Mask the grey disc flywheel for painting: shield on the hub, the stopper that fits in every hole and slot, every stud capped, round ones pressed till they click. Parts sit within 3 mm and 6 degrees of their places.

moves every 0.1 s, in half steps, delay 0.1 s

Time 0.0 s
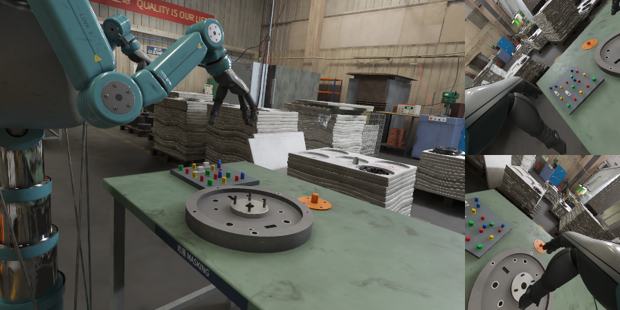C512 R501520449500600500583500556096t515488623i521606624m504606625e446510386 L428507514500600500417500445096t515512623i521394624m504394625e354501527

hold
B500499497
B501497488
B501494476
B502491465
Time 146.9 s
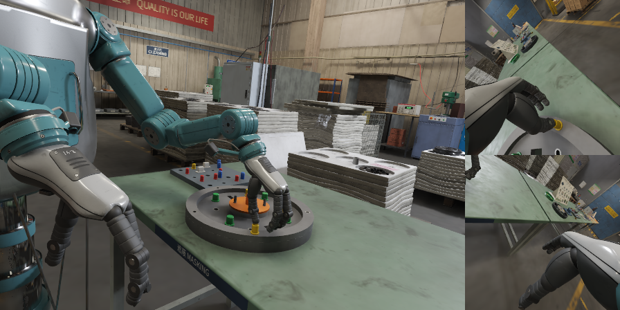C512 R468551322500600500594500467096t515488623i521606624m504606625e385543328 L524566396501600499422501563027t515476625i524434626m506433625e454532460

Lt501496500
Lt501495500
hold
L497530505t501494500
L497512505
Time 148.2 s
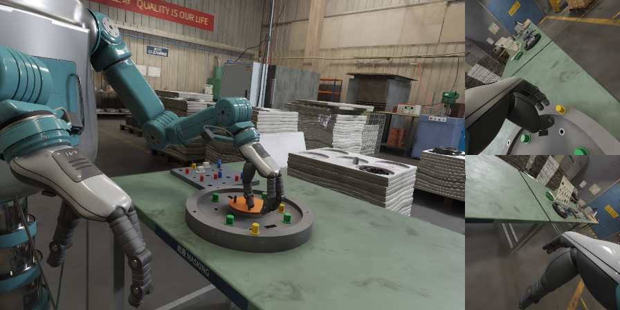C512 R468551321500600500594500467096t515488623i521606624m504606625e385543328 L520561407500600500420500559024t515472624i524434626m506433625e451534469

L461502605500480500500
L461502605500482502500
L459502605500482502500
L459500605500480502500
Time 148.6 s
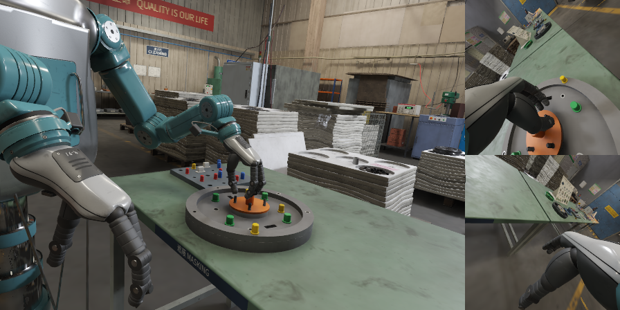C512 R468551321500600500594500467096t515488623i521606624m504606625e385543328 L511561429500600500412501548025t515473624i524434626m506433625e439537486

L459500603500480500500
L461500605502482500500
L461502605502482502500
L459502605500480502500
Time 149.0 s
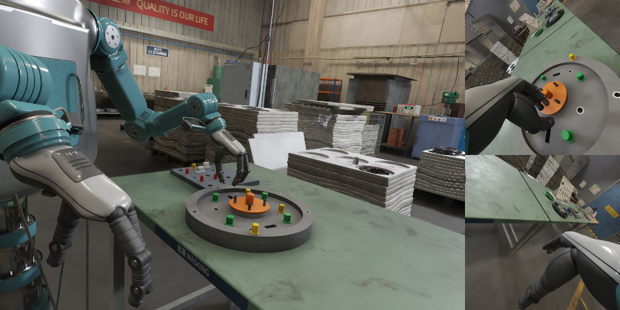C512 R468551321500600500594500467096t515488623i521606624m504606625e385543328 L503561450501600499406501535025t515473624i524434626m506433625e425535501

L459502605500480500500
L459502605502480500500e418480534
L459502605502482502500e421480524
L459500605500480502500
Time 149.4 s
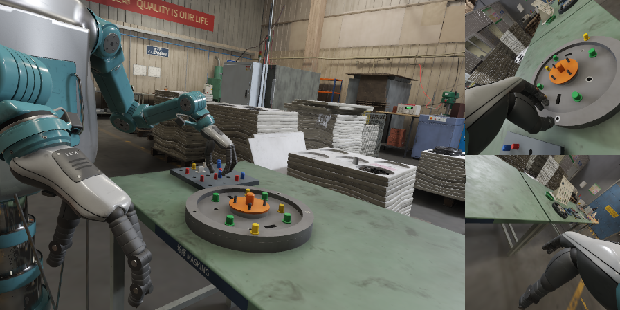C512 R468551322500600500594500467096t515488623i521606624m504606625e385543328 L494561472501600499402501522025t515473624i524434626m506433625e408530512

L461500605500480500500
L459502605502480500500
L459502605502482500500
L459500605502482502500
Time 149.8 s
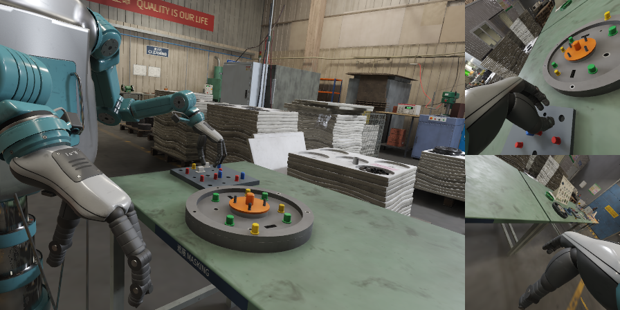C512 R468551321500600500594500467096t515488623i521606624m504606625e385543328 L486561494500600499400500508025t515473624i524434626m506433625e392525514

L459500605500480502500
L461500603500480500500
L461504603500482500500
L459508603502484500500
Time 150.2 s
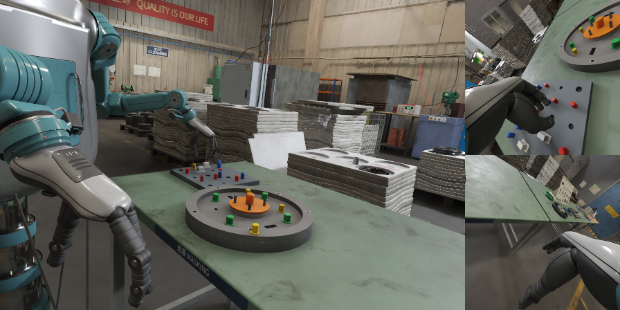C512 R468551321500600500594500467096t515488623i521606624m504606625e385543328 L477561516500600499400500494025t515473624i524434626m506433625e381521515

L462520597502486500500
L468536584
L478544558
L488542530
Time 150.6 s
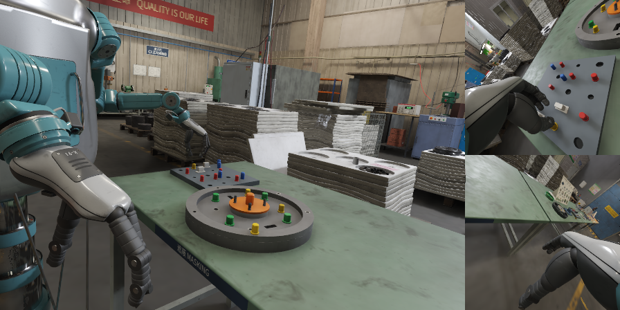C512 R468551321500600500594500467096t515488623i521606624m504606625e385543328 L469565536500600500401500485025t515473624i524434626m506433625e376518515

L497532509
L500516500
hold
hold
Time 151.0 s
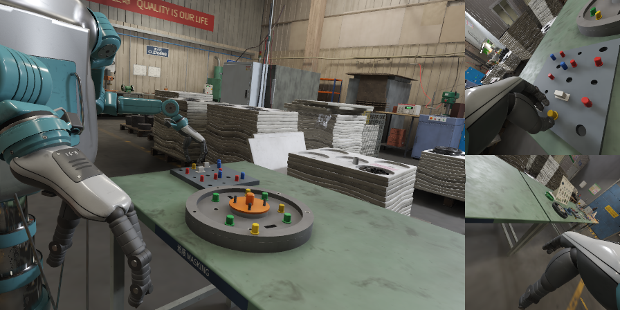C512 R468551321500600500594500467096t515488623i521606624m504606625e385543328 L468571540500600500401500485025t515473624i524434626m506433625e376519514

hold
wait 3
L500508500
L500516500
L500522500
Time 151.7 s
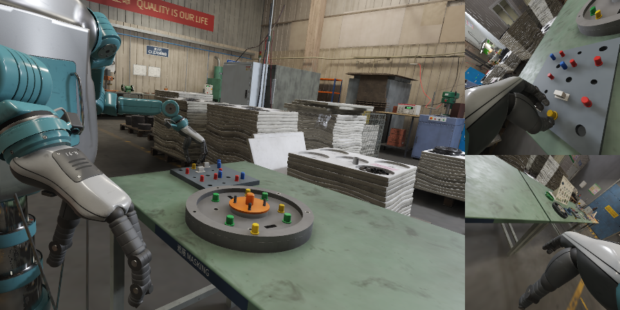C512 R468551321500600500594500467096t515488623i521606624m504606625e385543328 L468572539500600500401500485025t515473624i524434626m506433625e376519514

L500520500
L500512500
hold
hold
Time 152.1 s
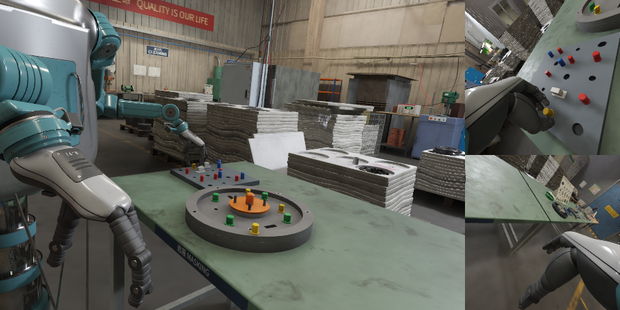C512 R468551321500600500594500467096t515488623i521606624m504606625e385543328 L468575539500600500401500485025t515473624i524434626m506433625e377520513

hold
Lt500495500i500507499m500505500
hold
Li500506500m500505500
Lt500496500i500504500m500505500
Lt500497500i500504500m500505500
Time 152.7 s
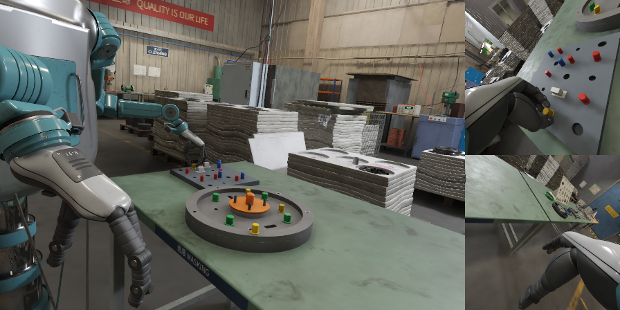C512 R468551321500600500594500467096t515488623i521606624m504606625e385543328 L468575539500600500401500485015t515468624i524440625m506438625e377520513

Lt500496500i500505500m500505500
Lt500501500i499500500m500505500
Lm500505500
Lt500496499i499503499m500501499
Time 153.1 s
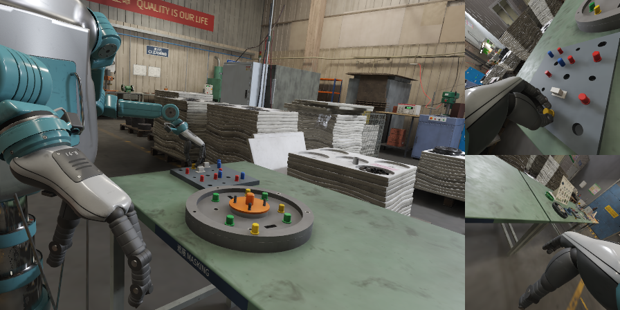C512 R468551321500600500594500467096t515488623i521606624m504606625e385543328 L468575539500600500401500485009t515467625i524443626m506443626e377520513

Lt501489497i499506498m500502498
Lt501486496i499508498m500503497
Lt501488497m500504498
L500492500
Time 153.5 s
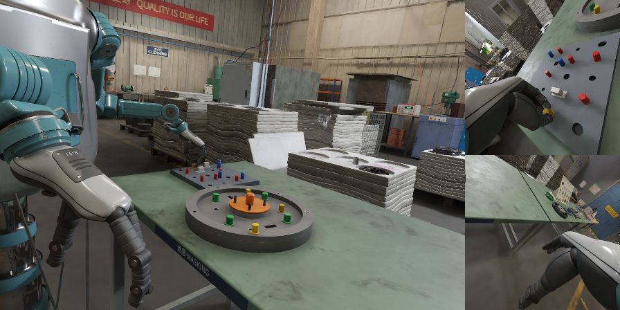C512 R468551321500600500594500467096t515488623i521606624m504606625e385543328 L468575539500600500401500485007t515465624i524443626m506444625e377520513

L500478500t501490497
L501462496500502500500
L504452485500506500500
L510452462500516500500
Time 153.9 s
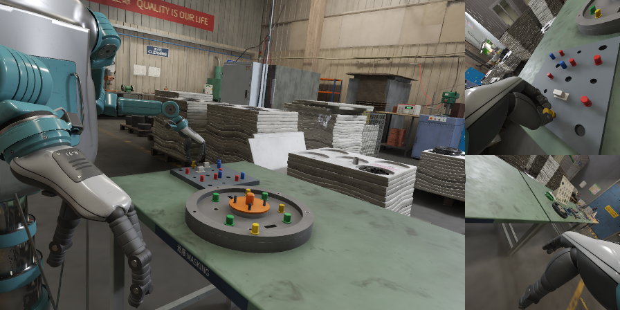C512 R468551321500600500594500467096t515488623i521606624m504606625e385543328 L468571539500600500401500486007t515465624i524443626m506443625e376519514

L518458431500526500500
L525470407498534500500
L527484397498536500500
L529494395500536500500t501488496m500505497
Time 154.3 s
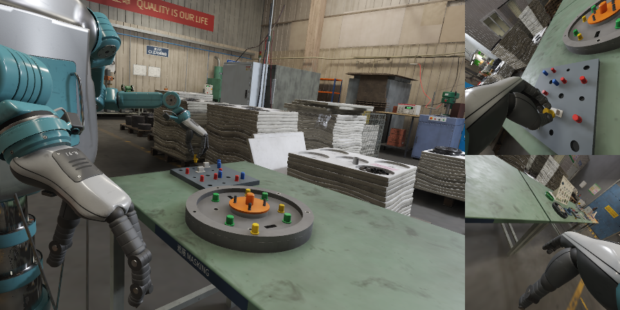C512 R468551321500600500594500467096t515488623i521606624m504606625e385543328 L471563526500600500400500502007t515465624i524444626m506443625e377516517

L526500393500538500500
L526500391498538500500t501490497m500505498
L528500391498538500500
L528500393500538500500
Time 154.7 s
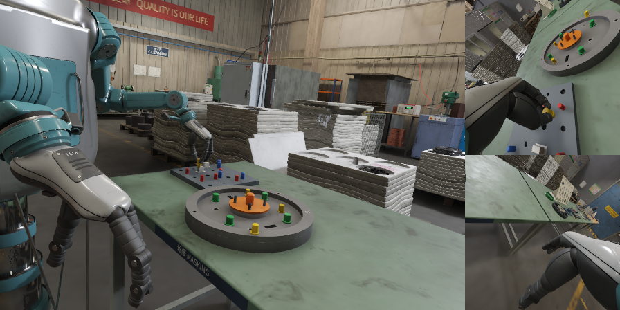C512 R468551321500600500594500467096t515488623i521606624m504606625e385543328 L477562504500600500404500529006t515465624i524444626m507443625e383517519

L529500395500536500500t501489496i498507497
L528498393498536500500t502487496i498508497m499506497
L528498393498538500500t502485495i498509497m499507497
L526500393498538500500e587510499
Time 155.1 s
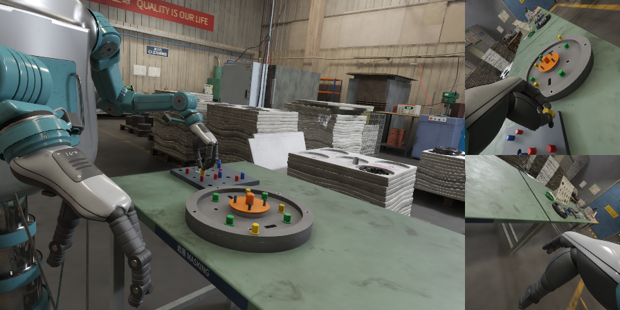C512 R468551321500600500594500467096t515488623i521606624m504606625e385543328 L483562482500600500415500553006t515465624i524444626m506444625e397518522

L526500393498538500500e591514488
L528500393498536498500
L528498393498536498500
L527500395498530500500
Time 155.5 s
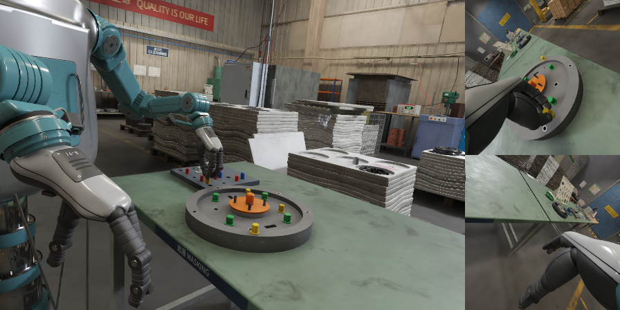C512 R468551321500600500594500467096t515488623i521606624m504606625e385543328 L488562460500600500432500573006t515465624i524444626m506444625e416520520

L526500401500520500500
L525504421498510500500
L521510448
L512512474t502488496i498507497m500505498
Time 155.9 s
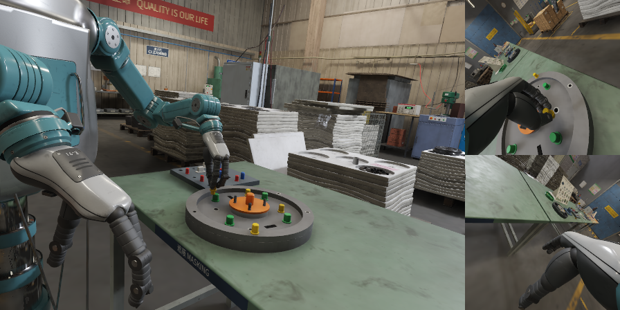C512 R468551321500600500594500467096t515488623i521606624m504606625e385543328 L494562440500600500445499583006t515465624i524444626m506444625e432526510

L507506491500500498500t501490497i498506497m500504498
L502502498
hold
Li499507498
